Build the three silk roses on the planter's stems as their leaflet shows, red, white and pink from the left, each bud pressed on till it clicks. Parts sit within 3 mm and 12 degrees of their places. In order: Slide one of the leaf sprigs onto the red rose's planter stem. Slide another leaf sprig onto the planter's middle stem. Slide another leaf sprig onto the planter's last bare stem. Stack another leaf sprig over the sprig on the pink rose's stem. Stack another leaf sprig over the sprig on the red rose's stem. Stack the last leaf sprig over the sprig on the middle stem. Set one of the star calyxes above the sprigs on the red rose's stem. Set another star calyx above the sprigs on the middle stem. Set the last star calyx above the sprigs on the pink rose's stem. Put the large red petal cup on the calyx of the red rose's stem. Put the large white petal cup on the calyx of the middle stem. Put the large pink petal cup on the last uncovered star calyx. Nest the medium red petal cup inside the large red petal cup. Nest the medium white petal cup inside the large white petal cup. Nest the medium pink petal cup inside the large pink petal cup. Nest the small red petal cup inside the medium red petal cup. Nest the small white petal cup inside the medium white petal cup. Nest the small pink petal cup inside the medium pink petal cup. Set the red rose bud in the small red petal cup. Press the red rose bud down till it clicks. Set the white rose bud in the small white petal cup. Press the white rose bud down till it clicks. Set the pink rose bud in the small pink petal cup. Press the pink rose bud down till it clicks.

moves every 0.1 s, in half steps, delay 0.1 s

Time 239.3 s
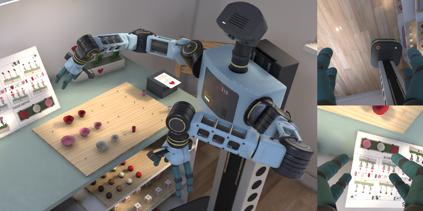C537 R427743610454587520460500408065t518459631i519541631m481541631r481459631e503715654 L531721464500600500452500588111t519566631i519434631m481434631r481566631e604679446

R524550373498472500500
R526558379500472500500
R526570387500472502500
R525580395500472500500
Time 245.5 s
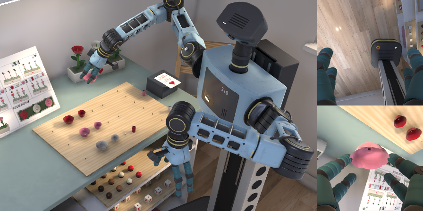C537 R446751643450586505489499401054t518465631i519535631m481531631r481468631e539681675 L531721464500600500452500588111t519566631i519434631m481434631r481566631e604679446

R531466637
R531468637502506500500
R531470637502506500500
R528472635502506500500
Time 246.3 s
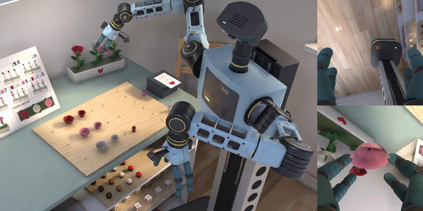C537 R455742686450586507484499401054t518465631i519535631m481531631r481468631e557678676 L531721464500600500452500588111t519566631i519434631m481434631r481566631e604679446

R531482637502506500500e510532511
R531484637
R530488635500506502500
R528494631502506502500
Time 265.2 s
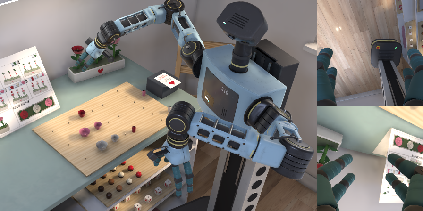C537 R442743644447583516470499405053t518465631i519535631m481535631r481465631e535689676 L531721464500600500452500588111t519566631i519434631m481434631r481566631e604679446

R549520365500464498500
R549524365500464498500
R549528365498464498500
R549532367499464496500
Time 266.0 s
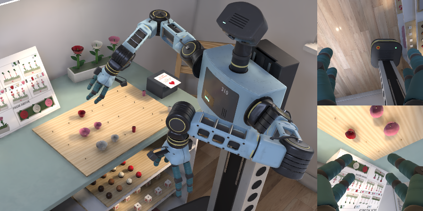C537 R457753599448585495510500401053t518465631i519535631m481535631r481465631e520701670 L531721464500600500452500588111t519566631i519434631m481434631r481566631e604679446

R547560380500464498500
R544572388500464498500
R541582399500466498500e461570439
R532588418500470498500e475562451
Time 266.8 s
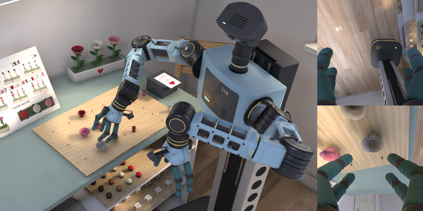C537 R468777566455586479543500410053t518465631i519535631m481535631r481465631e506724654 L531721464500600500452500588111t519566631i519434631m481434631r481566631e604679446

R502510500
hold
hold
hold
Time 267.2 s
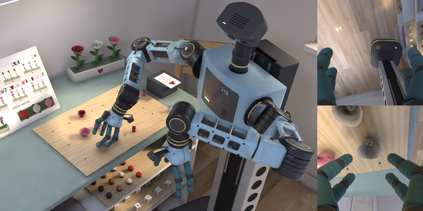C537 R468780566455587478545500411053t518465631i519535631m481535631r481465631e506726653 L531721464500600500452500588111t519566631i519434631m481434631r481566631e604679446

hold
hold
hold
R500500502
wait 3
R496504499
R491512497
R487522494
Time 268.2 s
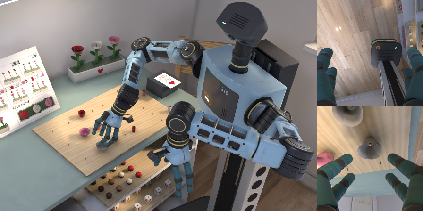C537 R467781566455587478545500411053t518465631i519535631m481535631r481465631e506726653 L531721464500600500452500588111t519566631i519434631m481434631r481566631e604679446

R487526492
R489524494
R495518497
hold
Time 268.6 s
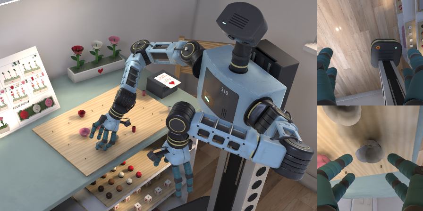C537 R465785564455587478545500411053t518465631i519535631m481535631r481465631e505728651 L531721464500600500452500588111t519566631i519434631m481434631r481566631e604679446

R502504502
hold
hold
hold
Rt500511500i500489500m500489500r500511500
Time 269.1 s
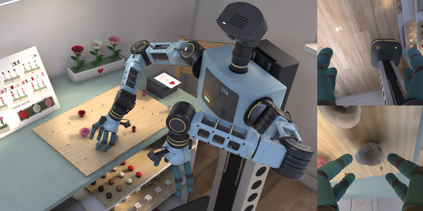C537 R465786564455587478545500411053t518465631i519535631m481535631r481465631e505728651 L531721464500600500452500588111t519566631i519434631m481434631r481566631e604679446

Rt500502500i500497500m500497500r500503500
Rt500503500i500496500m500496500r500504500
Rt500505500i500495500m500495500r500506500
Rt500505500
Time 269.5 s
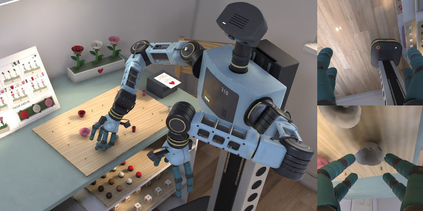C537 R465786564455587478545500411041t518471631i519529631m481529631r481472632e505728651 L531721464500600500452500588111t519566631i519434631m481434631r481566631e604679446

Rt500502500i500498500m500495500
Rt500501499i500497499m500499499r500502499
hold
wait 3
R502492500
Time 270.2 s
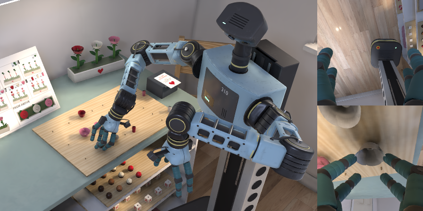C537 R465786564455587478545500411040t518472631i519528631m481525630r481477631e505728651 L531721464500600500452500588111t519566631i519434631m481434631r481566631e604679446

R502482502
R499462508500502500500
R494446517500506500500
R484436539500514500500
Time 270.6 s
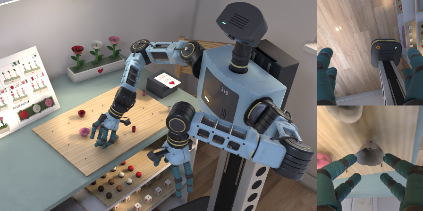C537 R465781565455587478544500410040t518472631i519528631m481525630r481477631e505726652 L531721464500600500452500588111t519566631i519434631m481434631r481566631e604679446

R473432565500522500500
R461434589500528500500
R455436606500532500500
R450442615500536500500
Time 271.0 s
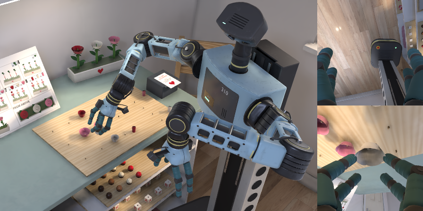C537 R460771576453587483533500406040t518472631i519528631m481525630r481477631e507720657 L531721464500600500452500588111t519566631i519434631m481434631r481566631e604679446

R451446621500536500500
R452448624500538500500
R456450626502536502500
R461452629502536502500
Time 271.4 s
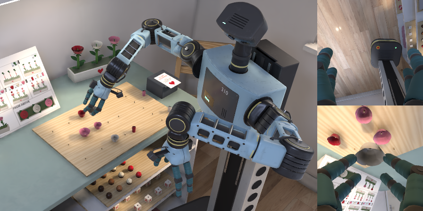C537 R452762596451587493513500401040t518472631i519528631m481525630r481477631e514708666 L531721464500600500452500588111t519566631i519434631m481434631r481566631e604679446

R467454630502536500500
R471456632500538500500
R475456633500538500500
R480458634500538500500e549458519
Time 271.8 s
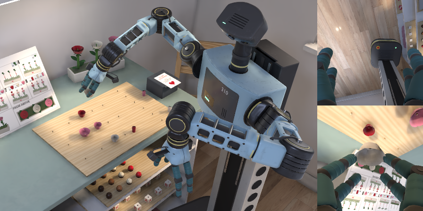C537 R446755618450587504492500400040t518472631i519528631m481525630r481477631e523697672 L531721464500600500452500588111t519566631i519434631m481434631r481566631e604679446

R484460636502538500500
R490464637502536500500
R494466638502536500500
R498466638502536502500
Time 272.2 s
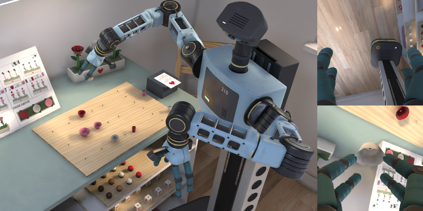C537 R443748644453587516469500405040t518472631i519528631m481525630r481477631e534688675 L531721464500600500452500588111t519566631i519434631m481434631r481566631e604679446

R501466639502538502500
R503468639502538500500
R505470639500538500500
R507472639500536500500
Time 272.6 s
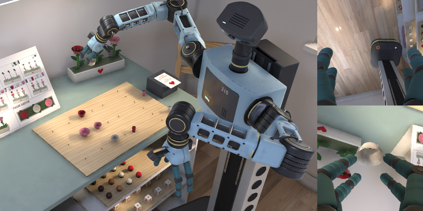C537 R443743665457587524452500413040t518472631i519528631m481525630r481477631e539685676 L531721464500600500452500588111t519566631i519434631m481434631r481566631e604679446

R509476640502536500500
R507478641502536500500e502504502
R507482641502538500500
R503486639502538502500
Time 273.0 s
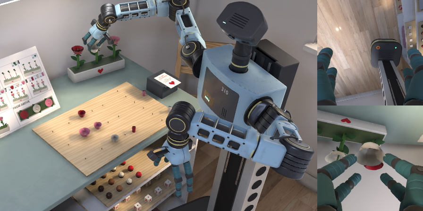C537 R445739692464587533433500426040t518472631i519528631m481525630r481477631e541684676 L531721464500600500452500588111t519566631i519434631m481434631r481566631e604679446

R500492635502536502500
R499500617502532500500
R498508593502526500500
R499514561
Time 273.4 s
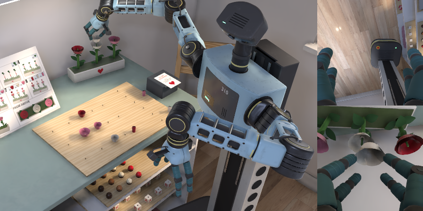C537 R445739711470587539421500439040t518472631i519528631m481525630r481477631e537686676 L531721464500600500452500588111t519566631i519434631m481434631r481566631e604679446

R500514530502508502500
hold
hold
R502500500502502500500
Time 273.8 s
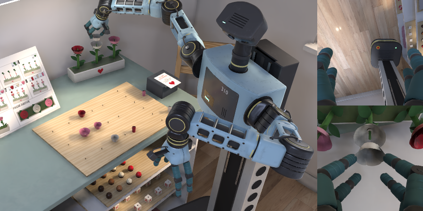C537 R444741716472587541418500443040t518472631i519528631m481525630r481477631e534688675 L531721464500600500452500588111t519566631i519434631m481434631r481566631e604679446

hold
hold
hold
R504502499
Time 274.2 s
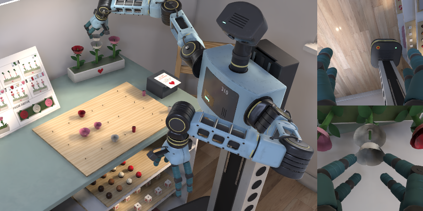C537 R444741716473587542417501444040t518472631i519528631m481525630r481477631e534689675 L531721464500600500452500588111t519566631i519434631m481434631r481566631e604679446

R504506499
R504512499
R502518500500498502500
R502518500
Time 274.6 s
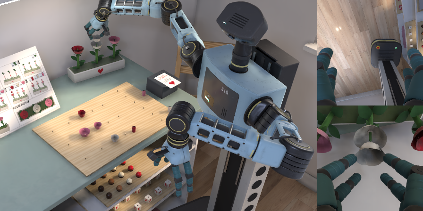C537 R444743717472586542417501444040t518472631i519528631m481525630r481477631e534689675 L531721464500600500452500588111t519566631i519434631m481434631r481566631e604679446

R502516500
R504512499
R504508497
hold
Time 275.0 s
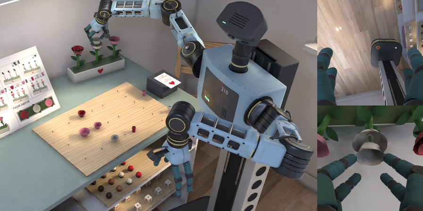C537 R444746717472586542418501443040t518472631i519528631m481525630r481477631e534689675 L531721464500600500452500588111t519566631i519434631m481434631r481566631e604679446

hold
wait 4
R504498499
hold
hold
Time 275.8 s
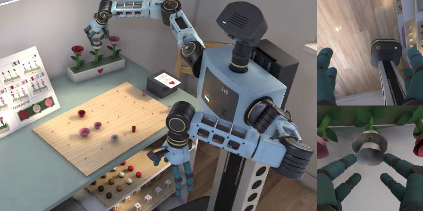C537 R444746716472586542418501443040t518472631i519528631m481525630r481477631e534689675 L531721464500600500452500588111t519566631i519434631m481434631r481566631e604679446

R504502497
R504508497
R504512499
R504512499
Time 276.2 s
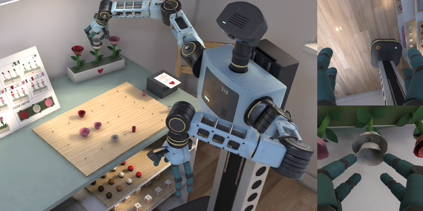C537 R444747716472586542418501443040t518472631i519528631m481525630r481477631e534689675 L531721464500600500452500588111t519566631i519434631m481434631r481566631e604679446

hold
hold
R502500500
hold
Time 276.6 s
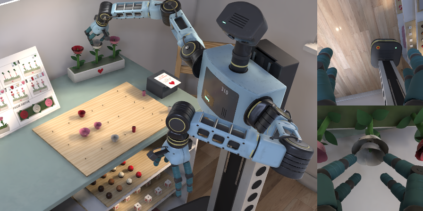C537 R445749716472586542418501443040t518472631i519528631m481525630r481477631e534689675 L531721464500600500452500588111t519566631i519434631m481434631r481566631e604679446

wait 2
Rt500501500i500499500
Rt500501500i500501500
Rt500498500i500502500m500502500r500498500
Rt500495500i500504500m500505500r500495500
